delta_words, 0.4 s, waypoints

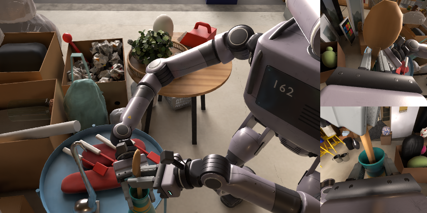R -51 762 402, 33 26 -91, -94 1 -34, 51. L -62 663 413, -88 43 19, 22 1 98, 19. Camera 1499, 0 70 71, 100 0 0

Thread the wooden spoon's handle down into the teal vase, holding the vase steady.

R up 1 tipaway 0 close 10 L down 16 tipaway 0 close 19
